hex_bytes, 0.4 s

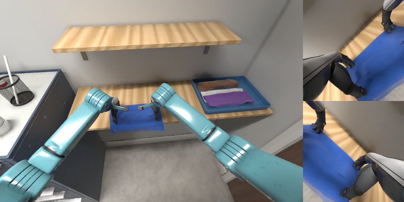R 19 544 428, 1 100 -7, -10 7 99, 77, tips 15 1 124, 21 93 125, 4 93 125. L -173 544 408, 1 100 -7, 10 -7 -99, 78, tips 15 -1 124, 21 -93 125, 4 -93 125. Base. Camera 563, 0 74 68, 100 0 0

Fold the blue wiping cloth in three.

7FF7F87B480080080030A8008008008008008008008008008008097B48008008002F180080080080080080080C7FB7FB800800800
